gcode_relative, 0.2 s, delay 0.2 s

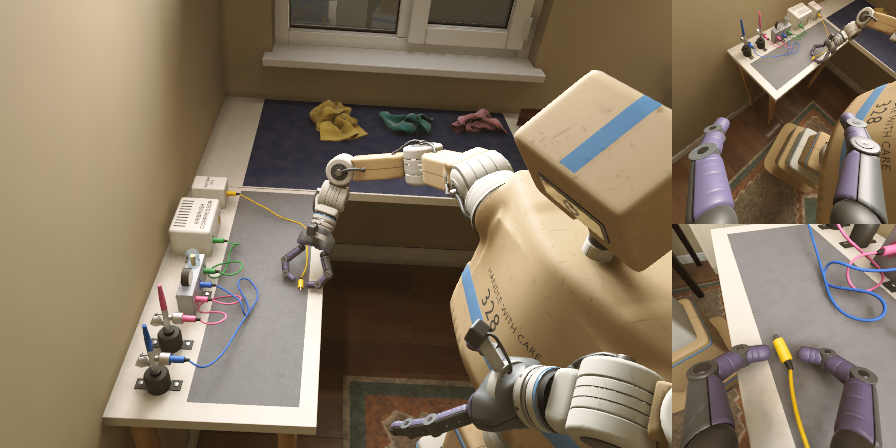R 313 -476 5, 49 62 -61, 78 -62 -1, 27, tips 0 -22 130, 0 22 131. L 269 87 388, 24 -66 -71, -85 -50 18, 126, tips 0 75 146, 0 -74 147. Base. Camera 523 423 945, -24 -74 -63, -96 26 6

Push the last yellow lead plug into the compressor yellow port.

T1 G91 G1 X0.0 Y0.5 Z-0.8 A0.0 B0.0 C0.0 S13.2
T1 M100 (index) 0.0 -3.1 -0.4
T2 G91 G1 X-0.1 Y0.3 Z0.0
